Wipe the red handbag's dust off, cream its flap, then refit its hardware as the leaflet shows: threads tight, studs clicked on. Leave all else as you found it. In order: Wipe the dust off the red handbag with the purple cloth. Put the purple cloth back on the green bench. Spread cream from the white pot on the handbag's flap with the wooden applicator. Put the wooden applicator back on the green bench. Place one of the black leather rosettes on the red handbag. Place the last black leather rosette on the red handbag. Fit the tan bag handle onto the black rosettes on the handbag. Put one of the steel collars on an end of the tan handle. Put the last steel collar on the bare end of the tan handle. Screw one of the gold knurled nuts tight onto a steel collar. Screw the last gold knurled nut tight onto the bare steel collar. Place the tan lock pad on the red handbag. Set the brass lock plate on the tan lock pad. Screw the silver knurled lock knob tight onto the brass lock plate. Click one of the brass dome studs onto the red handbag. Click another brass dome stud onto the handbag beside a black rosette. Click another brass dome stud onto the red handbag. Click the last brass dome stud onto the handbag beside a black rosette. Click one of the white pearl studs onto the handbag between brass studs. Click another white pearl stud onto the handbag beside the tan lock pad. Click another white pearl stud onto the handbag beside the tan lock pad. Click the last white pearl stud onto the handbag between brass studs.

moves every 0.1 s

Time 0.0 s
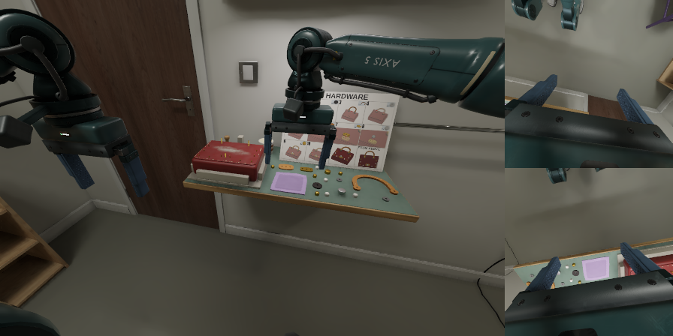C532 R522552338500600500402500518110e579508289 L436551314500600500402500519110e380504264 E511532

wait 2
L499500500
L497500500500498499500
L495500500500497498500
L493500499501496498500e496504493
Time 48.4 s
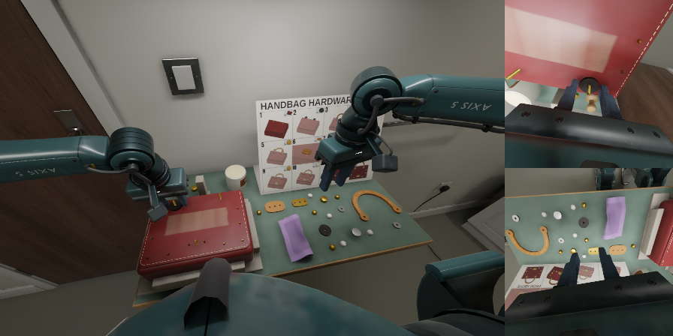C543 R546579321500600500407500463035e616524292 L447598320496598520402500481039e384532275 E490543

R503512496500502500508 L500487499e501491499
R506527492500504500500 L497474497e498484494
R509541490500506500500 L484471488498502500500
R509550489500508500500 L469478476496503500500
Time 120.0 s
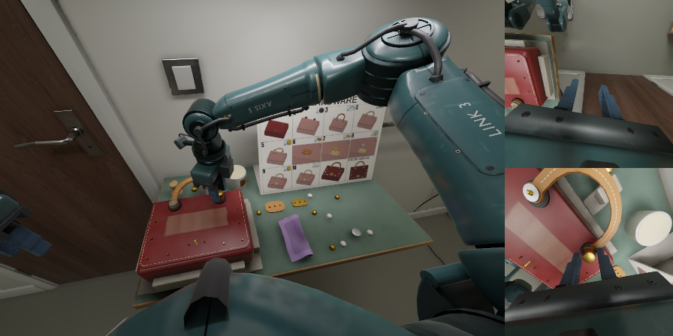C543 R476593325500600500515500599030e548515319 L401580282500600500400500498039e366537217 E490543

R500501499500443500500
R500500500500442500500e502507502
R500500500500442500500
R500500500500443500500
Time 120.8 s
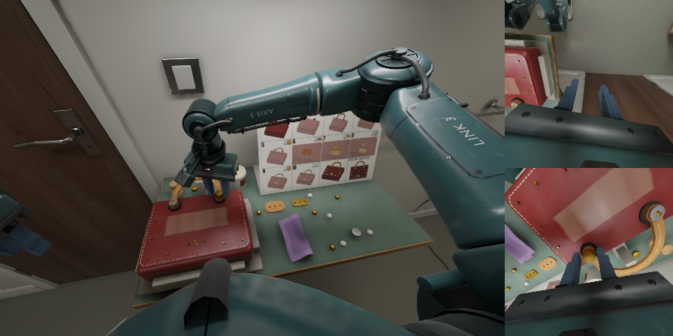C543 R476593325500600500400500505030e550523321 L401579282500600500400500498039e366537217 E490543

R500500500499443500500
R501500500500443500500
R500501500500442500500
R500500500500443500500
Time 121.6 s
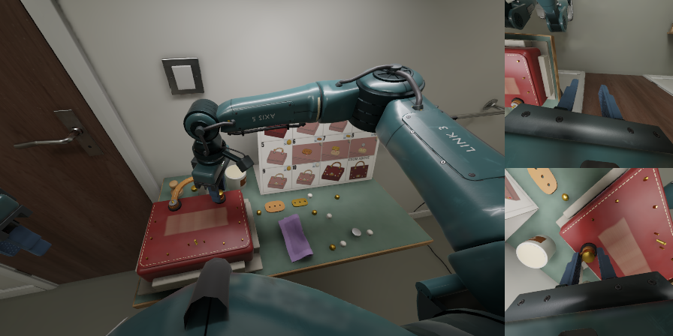C543 R476593325500600500482500402030e551528322 L401579282500600500400500498039e366537217 E490543

R500500500500498500500
hold
R500500500500504500470
R500500500500523500500e498494499
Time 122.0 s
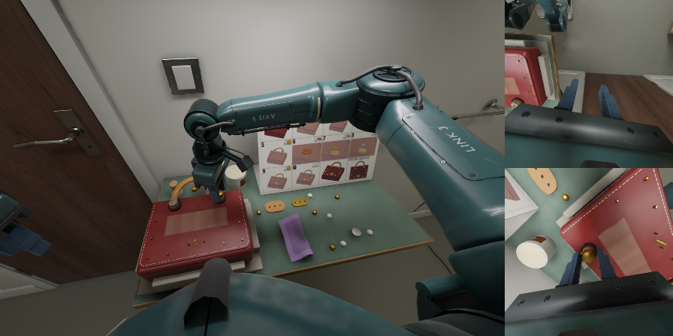C543 R476593325500600500477500403025e551528322 L401579282500600500400500498039e366537217 E490543

R500500500500544500500
R500500500500555500500
R500500500500557500500
R499500500500557500500e497493499
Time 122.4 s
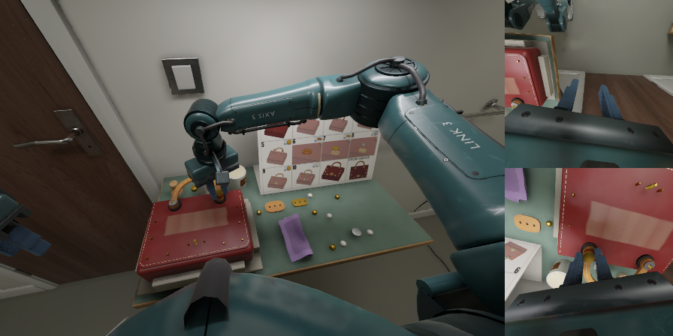C543 R476593325500600500415500447022e551526322 L401579282500600500400500498039e366537217 E490543

R499500499500557500500
R499500499500557500500
R499499499500554500500e497492498
R499499499500542500500
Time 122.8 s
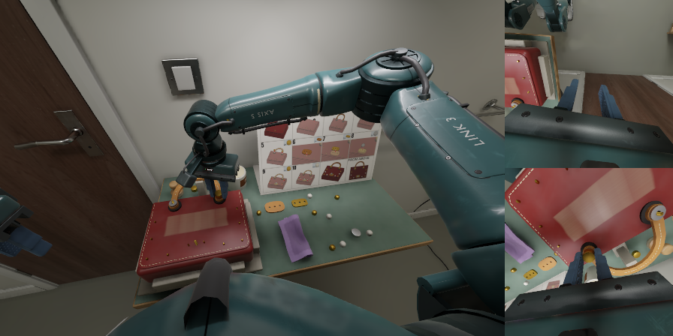C543 R476594325500600500403500523022e550523321 L401580282500600500400500498039e365537217 E490543

R499499499500528500500
R499499499500521500500
R499499499500519500500
R499499499500519500500
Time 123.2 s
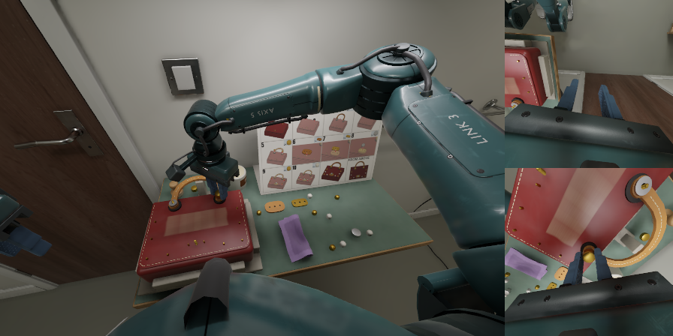C543 R476594325500600500413500549022e550522321 L401580282500600500400500498039e365537217 E490543

R499499500500521500500
R499499500500534500500e497493498
R499499500500548500500
R499499500500555500500
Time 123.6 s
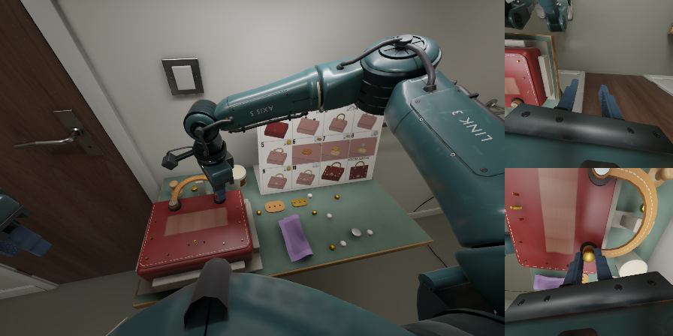C543 R477594325500600500455500589022e549519321 L401580282500600500400500498039e365537217 E490543

R499499500500555500500
R499499500500542500500e497491497
R499499500500528500500
R500500500500497500500
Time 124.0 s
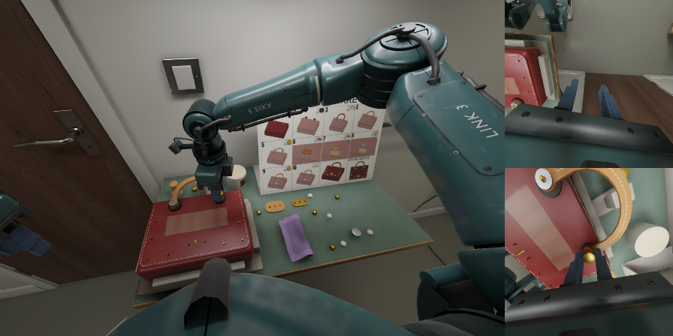C543 R476594325500600500505500600021e548516319 L401580282500600500400500498039e366537217 E490543

hold
hold
hold
hold
R501500500500511500500
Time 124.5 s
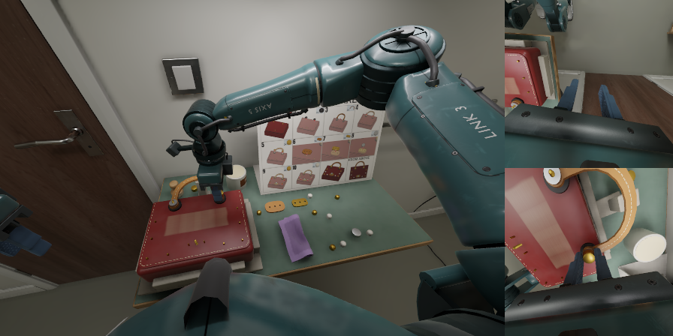C543 R476594325500600500494500600021e548517320 L401580282500600500400500498039e366537217 E490543

R501500500500524500500
R500500500500530500500
R500500500500528500500
R500500500500518500500
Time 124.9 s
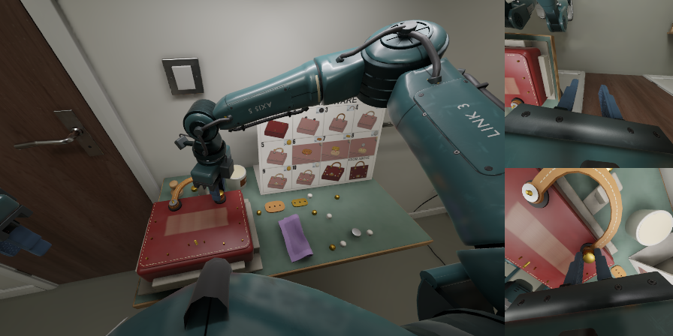C543 R476594325500600500529500596021e548515319 L401580282500600500400500498039e366537217 E490543

hold
hold
hold
R500500500500501500510
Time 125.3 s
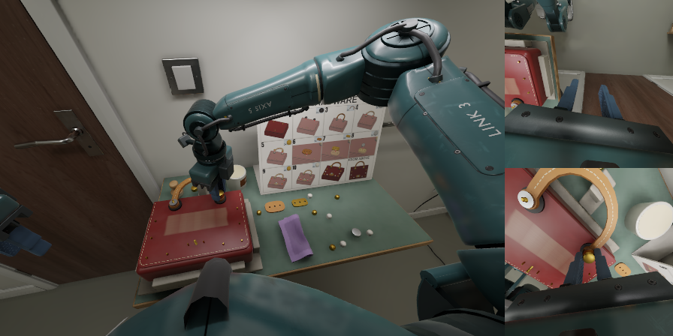C543 R476594325500600500535500594021e548515319 L401580282500600500400500498039e366537217 E490543

R500500500500501500509
hold
hold
R500499500500490500500
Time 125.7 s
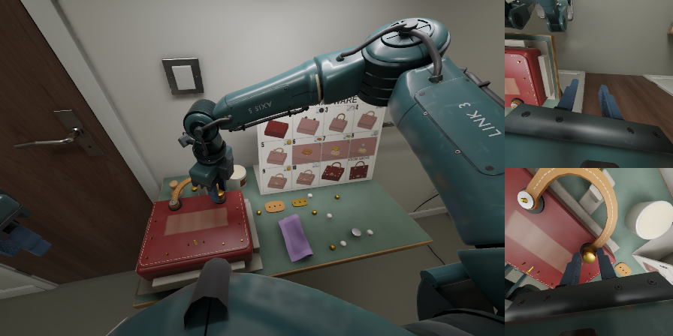C543 R477594325500600500535500594030e548515319 L401580282500600500400500498039e366537217 E490543

R500499500500472500500
R500499500500459500500
R500499500500454500500
R500498500500453500500
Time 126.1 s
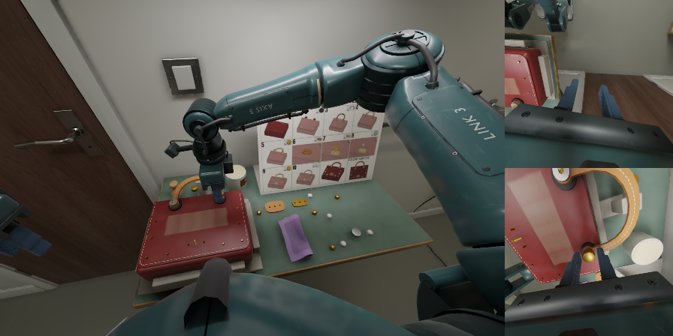C543 R476593325500600500477500597030e549518320 L401580282500600500400500498039e366537217 E490543

R500498500500454500500
R500498500500454500500e501504501
R500499500500454500500
R500498500500463500500
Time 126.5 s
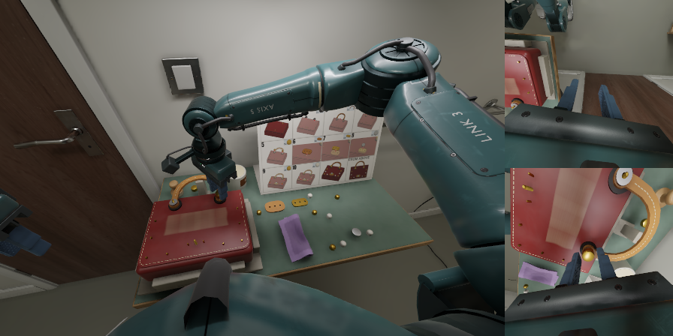C543 R476592325500600500422500563030e550520321 L401579282500600500400500498039e366537217 E490543

R500499500500481500500
hold
hold
R507491499 L507497510500499500500
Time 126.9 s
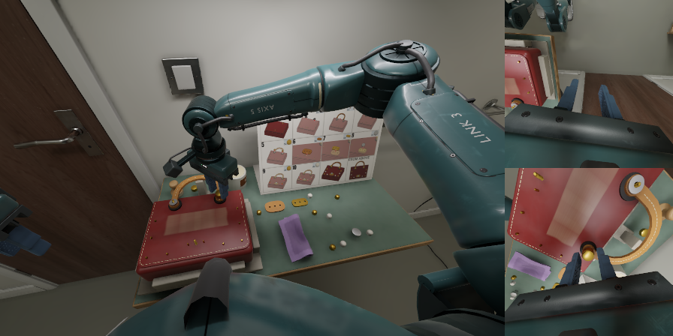C543 R476592325500600500417500555030e550521321 L401579282500600500400500498039e366537217 E490543

R516483499500499500500 L515495520500496500500
R524483499500493500500 L523499532500491500500
R528490498499487500500 L528505539500487500492
R533494498499483500500 L531509543500486500500
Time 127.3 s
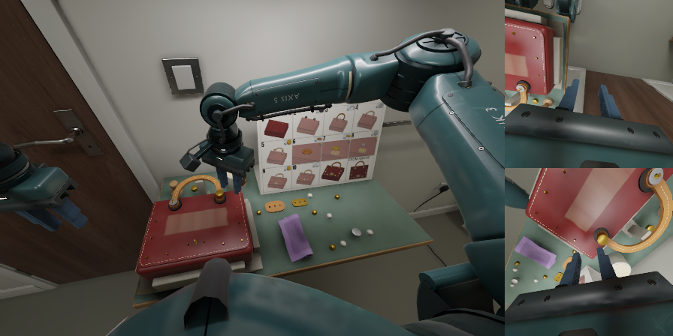C543 R487586324500600500410500544030e560518320 L411580296500600500401500484032e366533234 E490543

R539495498500482500500e538496494 L532509544501487499500
R543495497500482500500 L531510543501487499500
R544495496500483500500 L530510542501487500500e521491550
R544495497500483499500 L531510543500487500500
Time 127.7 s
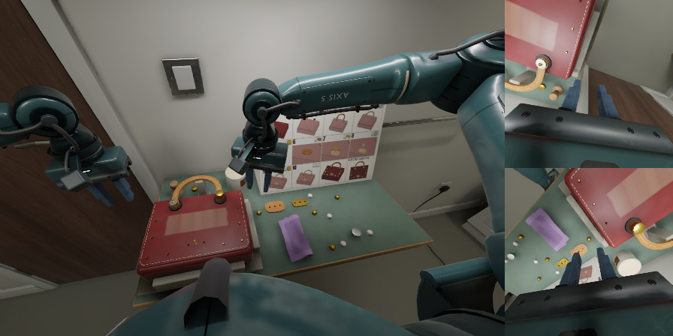C543 R505584323499600500402499520030e577518317 L424584315500600500406500465031e373529257 E490543

R545495497500482499500 L531509544500487500500
R545495497499482500500 L531510543501487499500
R545495497499482500500 L531510543501488500500
R544495497500482499500 L530511543501487500500
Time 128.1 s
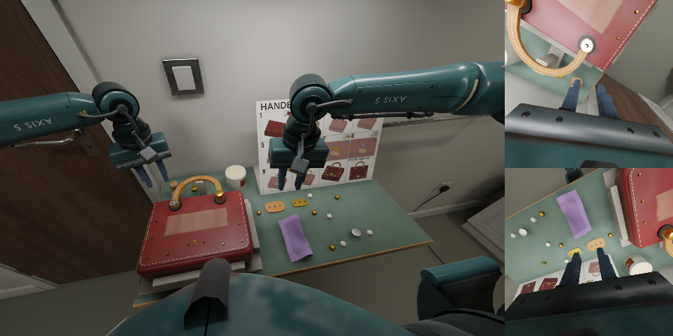C543 R524582322499600500400499493030e596520309 L437588333500600500414499448031e385529276 E490543

R544495497500482499500 L529514543501487500500
R543495497500483500500 L526523538501488500500
R541496497500484500500e532508470 L522532532500489500500
R533497498500487499500e524505475 L515542522e524519519
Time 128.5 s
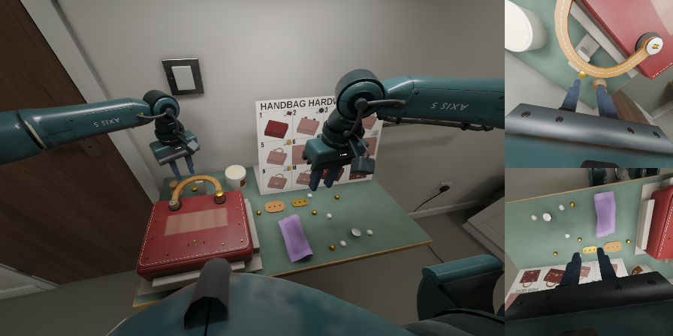C543 R541580321499600500405499470030e611524297 L447599348500600499425499434031e400534289 E490543

R522497499499491499500 L508546513501498499500e515519510
R511498499499495499500 L503540506e508518504
L500528502501500500500
L499513500
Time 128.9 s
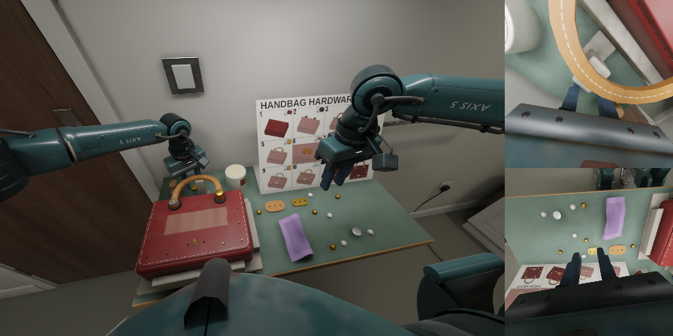C543 R546579321500600500407500463030e616525293 L449613351500600500425500434031e405540293 E490543

R500500500
L500500500
hold
L499501501
L497505502
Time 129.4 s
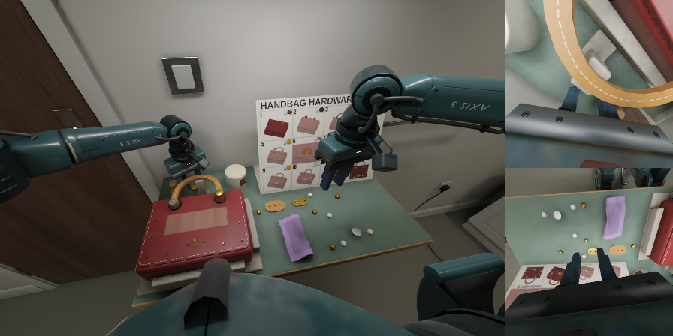C543 R546579321500600500407500464030e616525293 L449613351500600500425500434031e405541293 E490543

L496510502
L497511502
L498510501
L499508501
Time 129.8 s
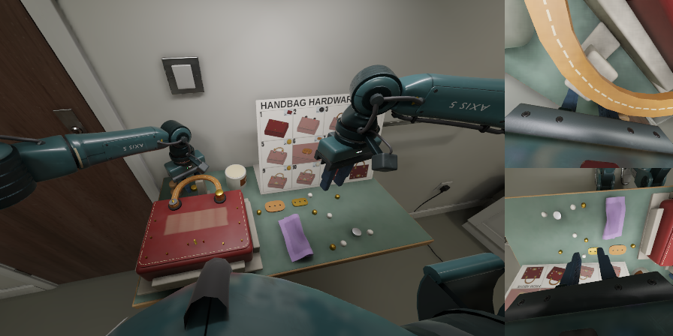C543 R546579321500600500407500464030e615525293 L447617352500600500425500434031e405543293 E490543

L500507500
L500505500
hold
L500502500500500500469
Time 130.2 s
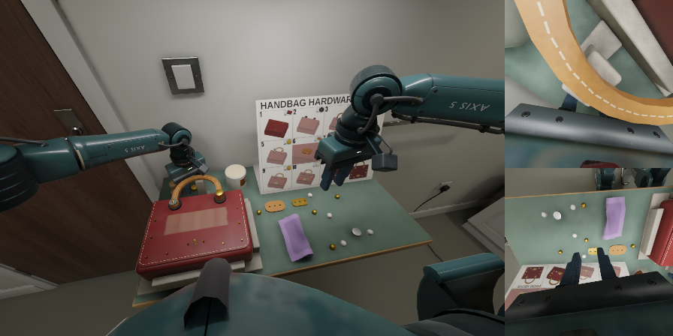C543 R546579321500600500407500464030e615525293 L447619352500600500425500434030e406544293 E490543

hold
hold
hold
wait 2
L501488499
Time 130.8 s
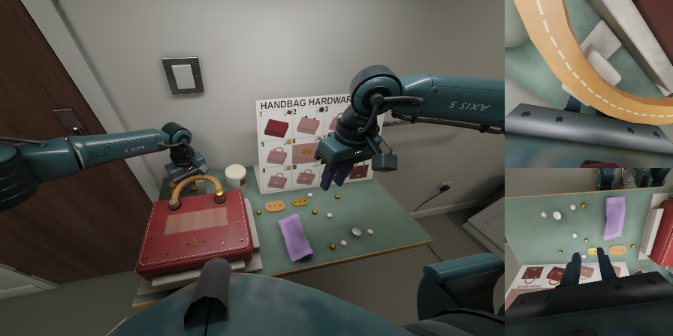C543 R546579321500600500407500464030e615525293 L447619352500600500425500434021e406544293 E490543

L501472497
L501456496
L500450493
L500449486
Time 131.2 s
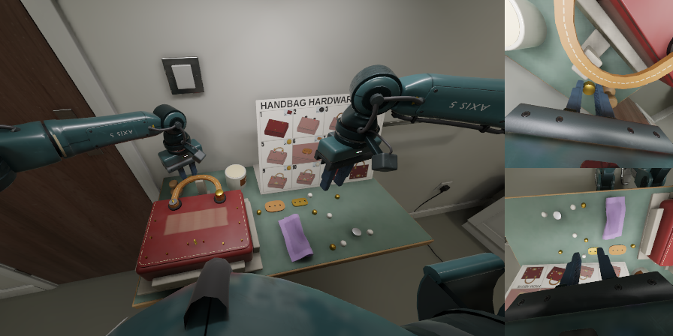C543 R546579321500600500407500464030e615525293 L448603350500600501425500434021e403536291 E490543

L500454480499499500500
L500469482499493500500
L500484488499486500500
L500494491499482500500
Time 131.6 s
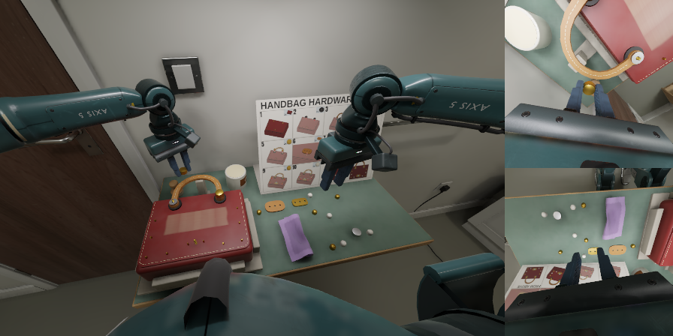C543 R546579321500600500407500464030e615525293 L448589343500600500432500427021e398529287 E490543

L500495492500482500500
L500495491500482500500
L499496491500482500500
L499496490500482500500e495492495
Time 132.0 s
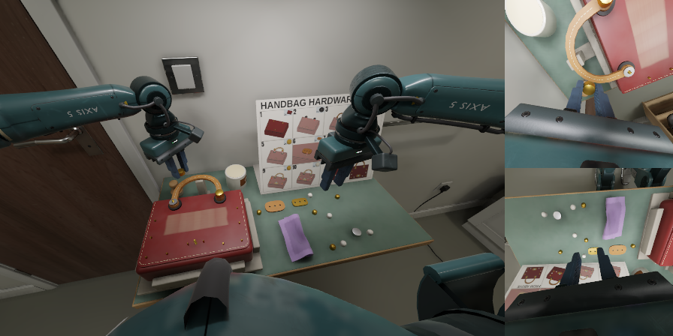C543 R546579321500600500407500464030e615525293 L448587340500600500451500413021e396528286 E490543

L500496489500482500500
L500496489500481500500
L499498489500481500500
L499498488500482500500
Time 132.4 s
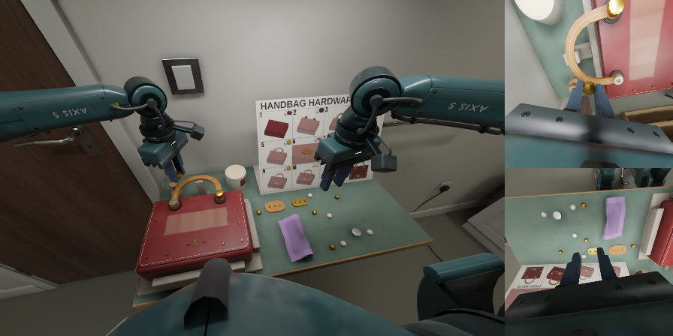C543 R546579321500600500407500464030e615525293 L448586334500600500479500402021e394526283 E490543

L500498488500482500500
L500498488500482500500
L499498487500482500500
L499498487500482500500
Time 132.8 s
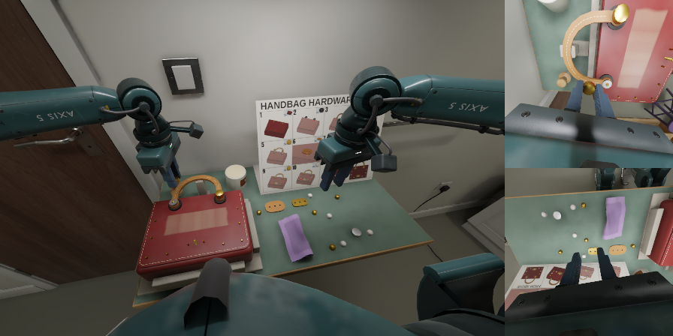C543 R546579321500600500407500464030e616525293 L448586329500600500506500400021e391525281 E490543

L499498487500481500500
L500498487500481500500
L500499487500482500500
L500499487499482500500
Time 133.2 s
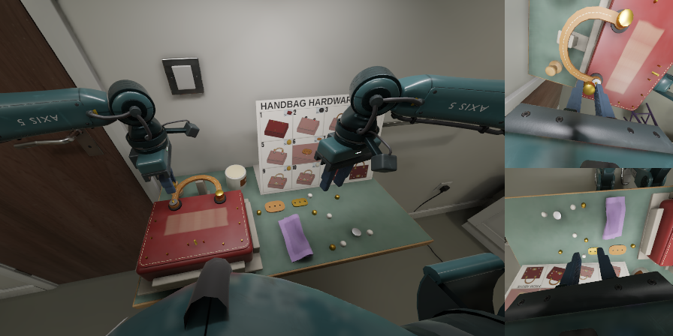C543 R546579321500600500407500464030e615525293 L447585324500600500532500405021e389524278 E490543

L500498488499483500500
L499498490500487500500e497494495
L499499493500491500500
L500500497500495500500
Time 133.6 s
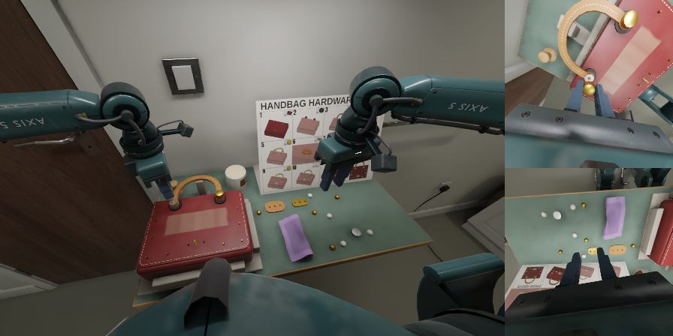C543 R546579321500600500407500464030e616525293 L447584320499600500549500413021e387522276 E490543

hold
hold
hold
L500509501
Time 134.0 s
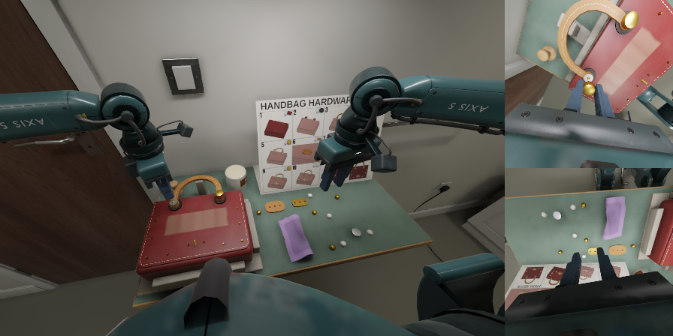C543 R546579321500600500407500464030e616525293 L447585319499600500552500414021e387522276 E490543

L501517501
L501518501
L500513501501500499500
L500511501
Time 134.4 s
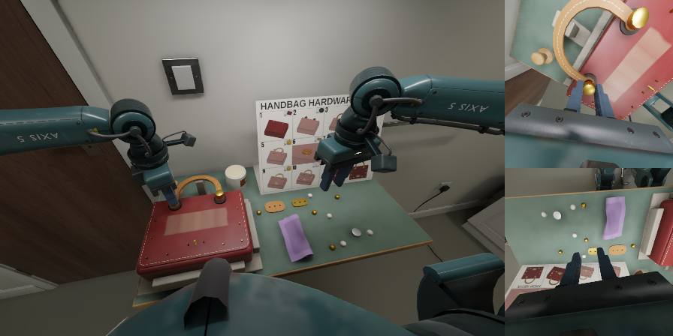C543 R546579321500600500407500464030e615525293 L447592320500600500552500414021e387525277 E490543

L499509500
L500506500
hold
hold
L500501500500520500500
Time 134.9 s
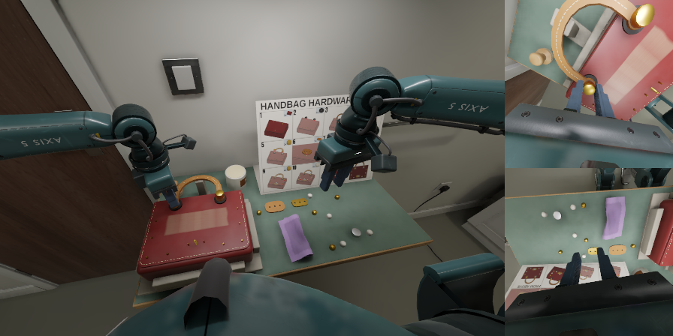C543 R546579321500600500407500464030e615525293 L447593320500600500552500414021e387527277 E490543

L500501500500541501500
L500501500500550501500
L500501500500551500500e500500500
L500501500500551500500
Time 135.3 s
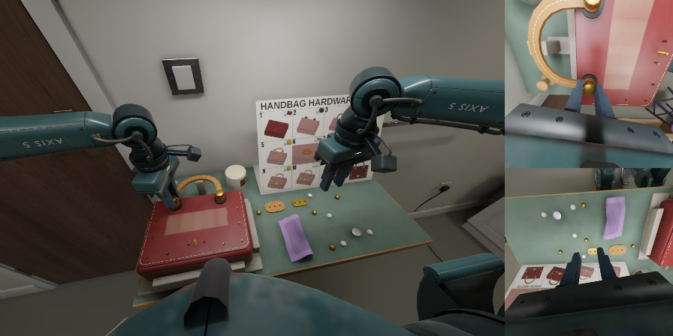C543 R546579321500600500407500464030e616525293 L447593320500600500499500400021e387528277 E490543

L500501500500551500500
L500501500500551500500
L500501501500551500500
L500501501500551500500
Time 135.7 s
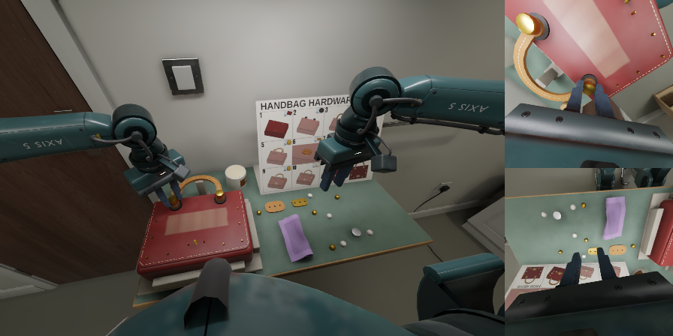C543 R546579321500600500407500464030e615525293 L447593320500600500426500433021e386529277 E490543

L500501501500551500500e501501501
L500501501500551501500
L500501501500551501500
L500501501500551500500
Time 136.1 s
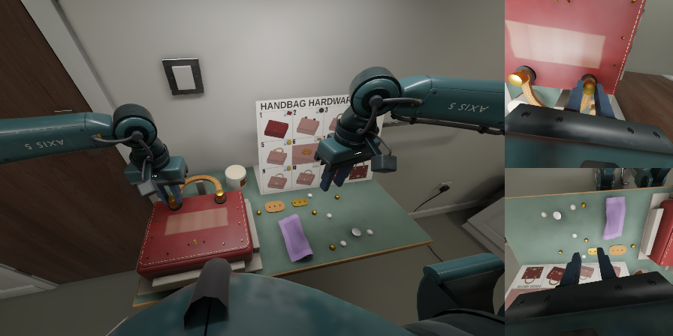C543 R546579321500600500407500464030e615525293 L447593320500600500400500490021e387530278 E490543

L500501501500551500500
L500501501500551500500e500499500
L500501501500548500500
L500501501501531500500
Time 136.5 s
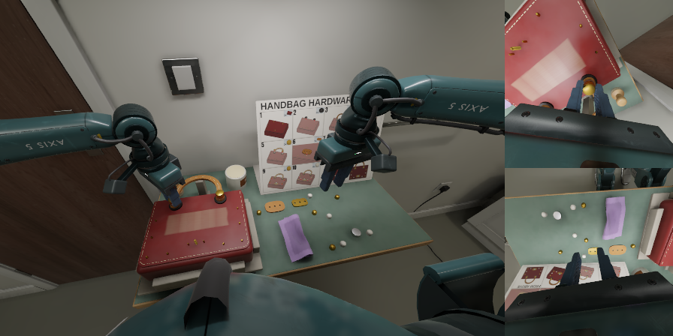C543 R546579321500600500407500464030e615525293 L447593320500600500424500566021e387530278 E490543

hold
L500501501500502500500
hold
hold
L500500500
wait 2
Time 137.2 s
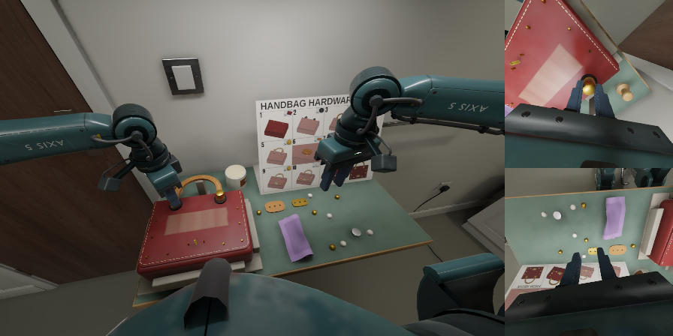C543 R546579321500600500407500464030e616525293 L447593320500600500432500573021e386530277 E490543

hold
L500501500500477500510
L500501500500454500509
L500501500500443500500
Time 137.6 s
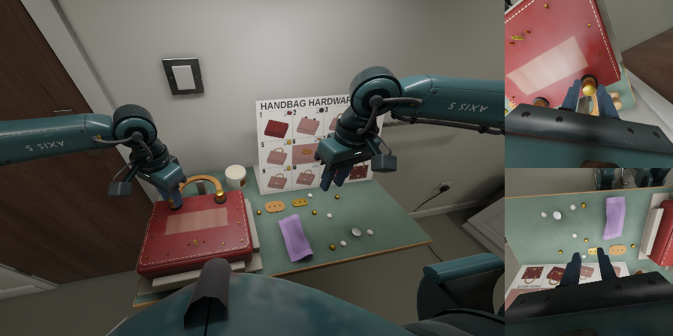C543 R546579321500600500407500464030e616525293 L447594320500600500408500539030e386531277 E490543

L500500500500443500500e501495500
L500500500500443500500
L500500500500443500500
L501500500500443500500
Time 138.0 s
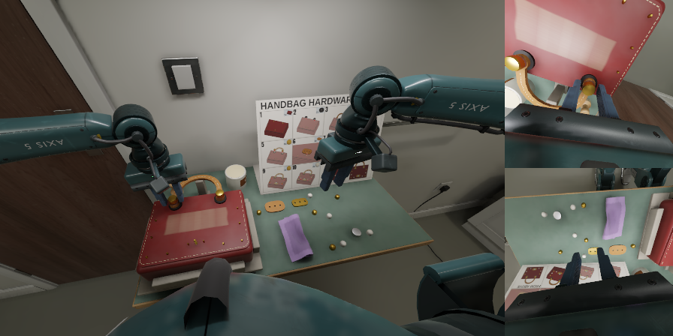C543 R546579321500600500407500464030e616525293 L447593320500600500409500458030e387529277 E490543

L500500500500443500500e502496501
L500500500500443500500
L500500500500443499500
L500500500500442499500
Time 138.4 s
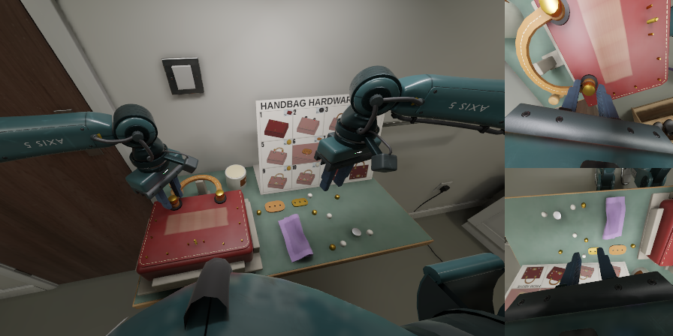C543 R546579321500600500407500464030e615525293 L447593320500600500469500405030e387528277 E490543

L500500500500443500500e501495500
L500500500500443500500
L500500500500443500500
L500500500500442500500
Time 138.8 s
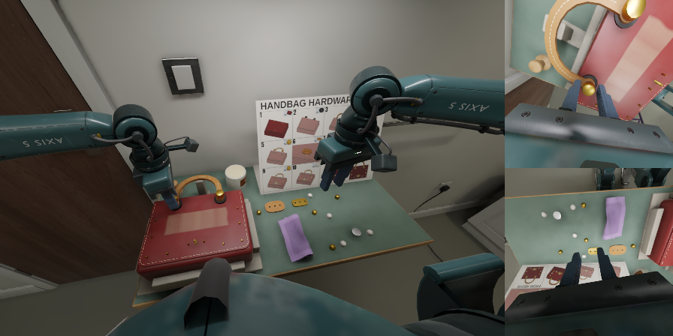C543 R546579321500600500407500464030e616525293 L447594320500600500550500413030e387527277 E490543

L500500500500443500500e501494500
L500500500500443500500
L500500500500443500500
L500500500500442500500
